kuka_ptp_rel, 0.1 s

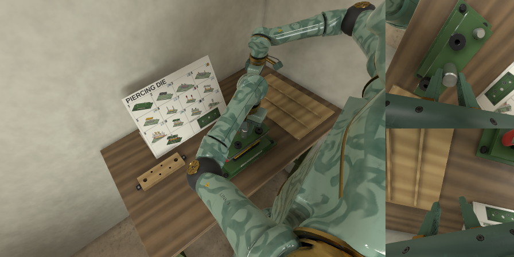R joints 88 66 -96 102 -124 95 -2, 445 -367 155, 0 0 -100, -19 98 0, 35. L joints 65 -12 -75 84 107 -134 -127, 351 -132 155, 1 0 -100, 99 10 1, 26. Torso joints 389. Base. Camera 156 298 779, 46 -41 -79, -77 -63 -12

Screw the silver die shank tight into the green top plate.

L: PTP_REL {A1 -0.09, A2 0.02, A3 0.24, A4 -0.20, A5 0.20, A6 -0.01, A7 -0.67}
L: GRIP(36.0)
